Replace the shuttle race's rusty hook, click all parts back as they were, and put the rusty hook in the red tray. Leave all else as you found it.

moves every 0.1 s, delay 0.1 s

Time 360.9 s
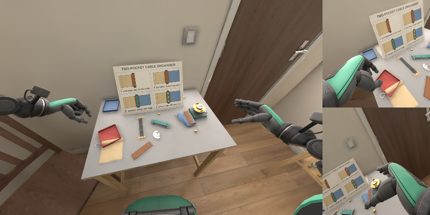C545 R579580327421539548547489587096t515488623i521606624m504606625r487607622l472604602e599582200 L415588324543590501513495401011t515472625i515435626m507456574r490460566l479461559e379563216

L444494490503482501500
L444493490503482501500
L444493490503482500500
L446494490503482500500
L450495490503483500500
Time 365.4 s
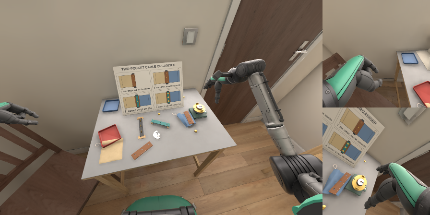C545 R566587364500600502479498598096t515488623i521606624m504606625r487607622l472604602e594581270 L374583318535589528556505417011t515472625i515435626m507456574r490460566l479461559e387572206

R500500500
hold
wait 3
Ri499500500m500495500r500499500
Ri497500500m500471496r500482501l500495503
Ri496500500m501446477r501452490l503467506
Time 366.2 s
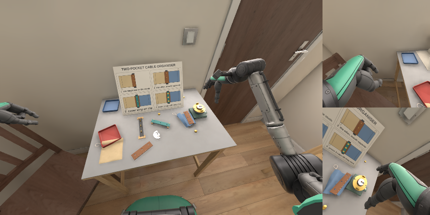C545 R566587364500600501479499598096t515488623i520606624m504597625r488602622l472604603e594581270 L374583318535589528556504417011t515472625i515435626m507456574r490460566l479461559e387572206

Ri495500500m502447460r502437461l507440489
Rm502468455r502456449l507442460
Rr501482461l502470454
Rm500499489r501498480l501494469
Rm500500496l500501491
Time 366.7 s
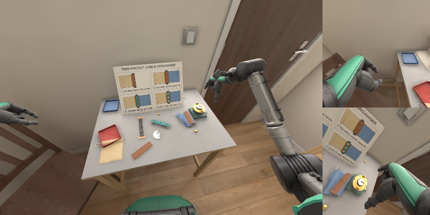C545 R566587364500600501479498598072t515488623i515605624m506544576r490540571l478539564e594581270 L374583318535589528556504417011t515472625i515435626m507456574r490460566l479461559e387572206

Rr500500495l501500498
R500500500t500502501i500494502m500499499r500500498l501500498
R500506502t500505502i500492502
R500515505
R499525509t500505501
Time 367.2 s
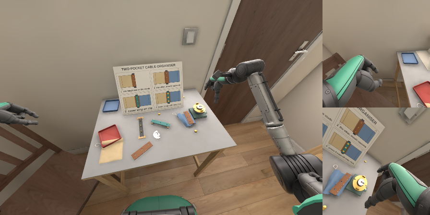C545 R566590365500600501479499598064t515492624i515598626m506543575r490540566l479539560e594581270 L374583318535589528556504417011t515472625i515435626m507456574r490460566l479461559e387572206

R499531512i500499500
R499530512501501500500t500511502i500490501m500500498r500500498l500501498
R499525510t500502500i500500499m500500499r500500499l500500499
R499515506t500508501i500493501m500500499l500500499
R500506502t500497499i500506499m500500501r500500501l500500501
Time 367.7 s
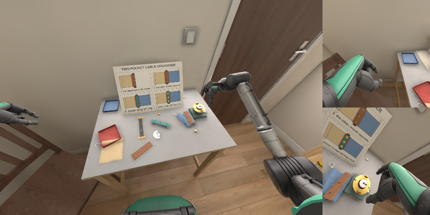C545 R566603370500600502480498598054t515499625i515593626m506543573r490540565l479539559e591584269 L374583318535589528556504417011t515472625i515435626m507456574r490460566l479461559e387572206

hold
hold
R494506499500499500500t500499499i500501499
R489514499t500502500i500496501l500500499
R487522499500499500500t500500499i500499500l501500500
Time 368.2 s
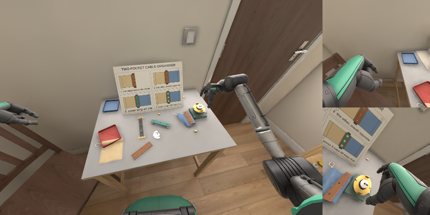C545 R563606370499600502479498598057t515498624i515596625m506543574r490540566l478539560e590585269 L374583318535589528556504417011t515472625i515435626m507456574r490460566l479461559e387572206

R490526500500499500500t500499500
R494525500
R498521499i500501500
R500512499
hold
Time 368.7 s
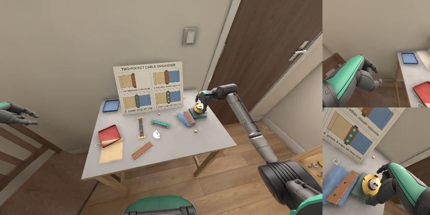C545 R561617370499600502478498598058t515497624i515596625m506543574r490540566l479539560e588588267 L374583318535589528556504417011t515472625i515435626m507456574r490460566l479461559e387572206

R500500500
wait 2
Rt500505500i500495500
R500500500
Ri500495500
Rt500504500i500495500
Rt500505500i500495500
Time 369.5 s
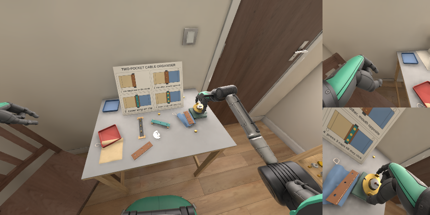C545 R561617370499600502478498598050t515502624i515590625m506543574r490540566l479539560e588588267 L374583318535589528556504417011t515472625i515435626m507456574r490460566l479461559e387572206

Ri500495500
Rt500504500i500501500
Rt500505500i500494500
Rt500520499i501479499m500500497r500501498l500500498
Rt502533495i503465494r500500497
Rt502538493i503462492m500500497l500500497
Rt503539492i504461491m500500497r500500497
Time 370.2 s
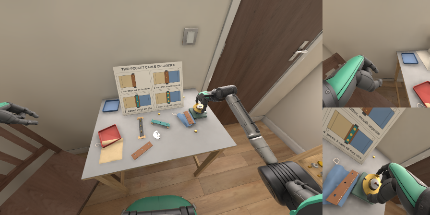C545 R561617370499600502478498598043t515507624i515586625m506543572r490540564l479539558e588588266 L374583318535589528556504417011t515472625i515435626m507456574r490460566l479461559e387572206

Rm500500497r500500497l501500497
Rm500500497r500500497
Rm501500497r500500497l501501498
Rm501500497r500500497l500500498
hold
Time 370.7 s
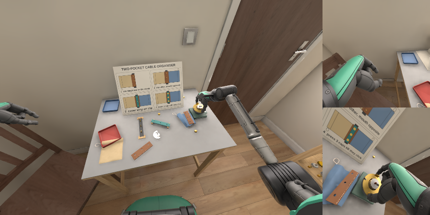C545 R561617370499600502478498598042t516508625i516586625m506544567r490540560l479540554e588588267 L374583318535589528556504417011t515472625i515435626m507456574r490460566l479461559e387572206

Rm500500497r500501498l500500498
R500498500
R500496500
R500495500m500501499r499501499l500501499
R500493500
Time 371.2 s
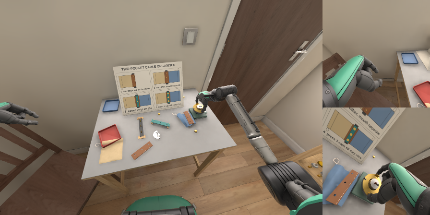C545 R561617370499600502478498598042t516508625i516586625m507544564r490541557l479540552e588588266 L374583318535589528556504417011t515472625i515435626m507456574r490460566l479461559e387572206

R500492500
R500494499m500501499r500501499l500501499
R500496500
R500496500
R500496500
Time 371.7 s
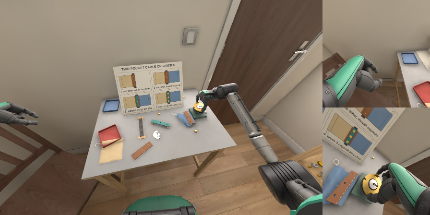C545 R561614370499600502478498598043t516508625i516586625m507545562r490542556l478542551e588587267 L374583318535589528556504417011t515472625i515435626m507456574r490460566l479461559e387572206

R500496500
R500496500
R500496499
hold
hold
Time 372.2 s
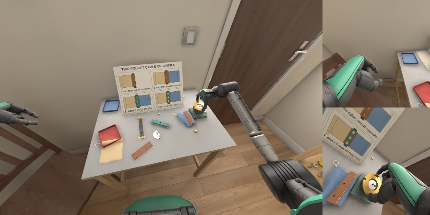C545 R561612370499600502478498598043t516508625i516586625m507545562r490542556l478542551e589587267 L374583318535589528556504417011t515472625i515435626m507456574r490460566l479461559e387572206

hold
R500494500t502534494i502466493r500501500
R499487499t502530495i502469495
R493476493t502528496i502472496
R485471483t501526497i502473497
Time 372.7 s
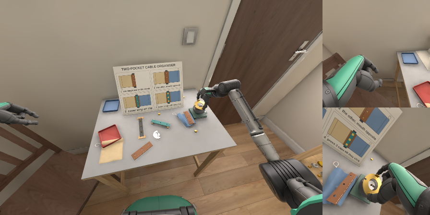C545 R560608369499600502478498598044t516507624i515586625m507545562r490543556l478542551e589586268 L374583318535589528556504417011t515472625i515435626m507456574r490460566l479461559e387572206

R475478471t501525497i502475497
R467490462t501524497i502476497
R463499458t501523498
R462500457i502477498
R462501457
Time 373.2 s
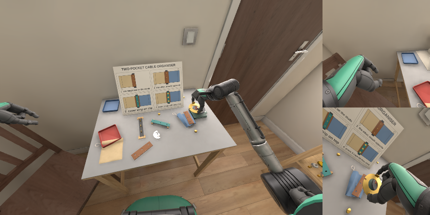C545 R544602351500600503479497598044t516507624i515586625m507545562r490543556l478542551e589591260 L374583318535589528555504417011t515472625i515435626m507456574r490460566l479461559e387572206

R462502458
R463510459t500523498i502478498
R466520462t500522498
R474534471499500499500
R484545481
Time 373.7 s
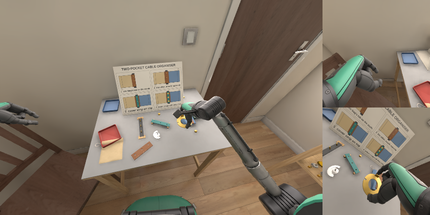C545 R527610332500600502479498598044t515507624i515586625m507545562r490543556l478542551e585597250 L374583318535589528555504417011t515472625i515435626m507456574r490460566l479461559e387572206

R492549491
R497544496
R500532499
R500520500
R500509500
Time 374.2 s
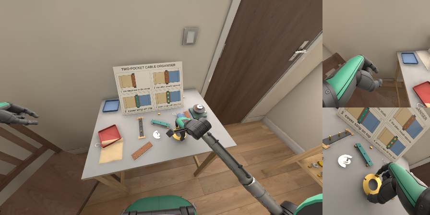C545 R525629329500600502479499598044t515507624i515586625m507545562r490543556l478542551e585598242 L374583318535589528556504417011t515472625i515435626m507456574r490460566l479461559e387572206

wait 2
R501500500t501517499i502483499
Rt500506500i500494500
Rt500499500i500501500
Rt500499500
R500500500t500498500i500502500
Rt500498500i500502500
Rt500495500i500505500m500499502r500499501l500499501
Rt500494500i500506500m500499506r500500503
